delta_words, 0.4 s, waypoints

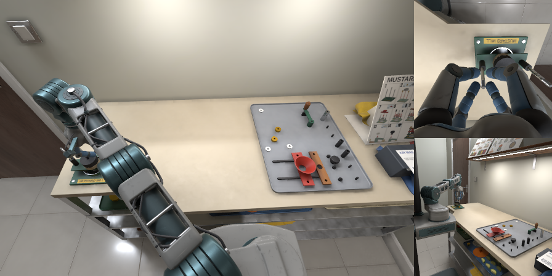R -397 591 415, -4 100 7, -74 -7 67, 24, tips 0 -22 158, 22 0 157, 0 22 158, -22 0 157. Base. Head -3 52. Camera 731, 0 78 62, 100 0 0

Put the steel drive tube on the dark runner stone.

R right 3 up 38 away 1 tipaway 0 open 6t500497500i503500500m500503500r497500500 E500500
